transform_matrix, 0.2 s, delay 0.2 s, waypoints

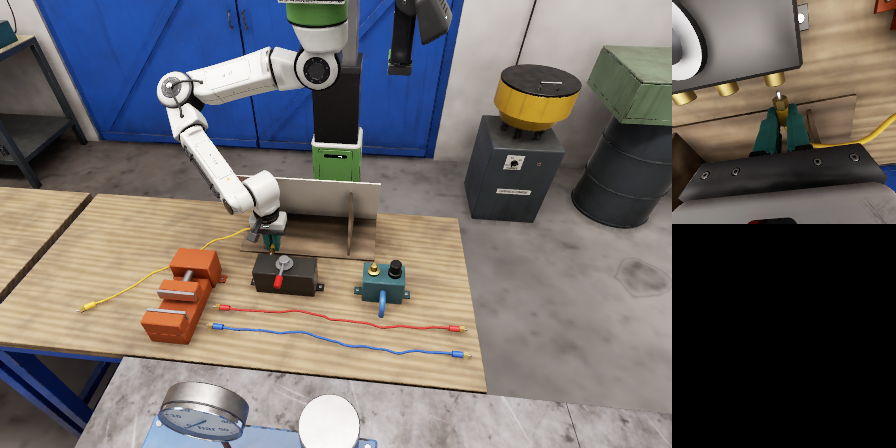R 528 -124 61, -7 0 -100, -1 -100 0, 14. Base. Camera 1309 154 900, -73 -9 -68, -11 99 -1
matrix: 0.997 -0.010 -0.075 0.528 -0.010 -1.000 0.001 -0.124 -0.075 -0.001 -0.997 0.061; gripper: 0.014
base: 0.000 0.000 0.000

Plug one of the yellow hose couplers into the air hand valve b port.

matrix: 0.997 -0.010 -0.073 0.527 -0.010 -1.000 0.002 -0.124 -0.073 -0.001 -0.997 0.054; gripper: 0.000
base: 0.000 0.000 0.001
